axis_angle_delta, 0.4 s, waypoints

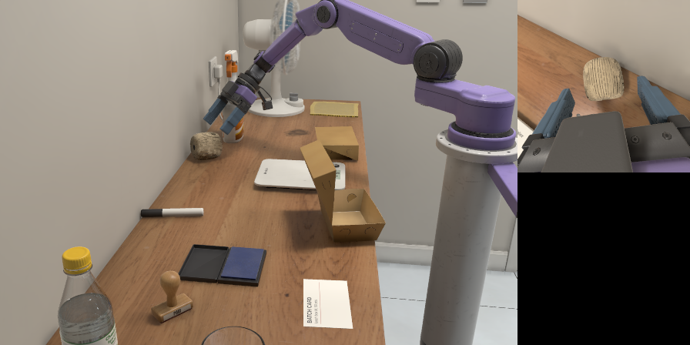R 612 -306 95, 54 45 -71, 63 -77 0, 94. Camera 289 1056 538, 14 -91 -39, -99 -15 0

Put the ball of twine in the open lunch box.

position: 1.2 1.4 -5.2; rotation: -0.12 -0.38 -0.92 1.2
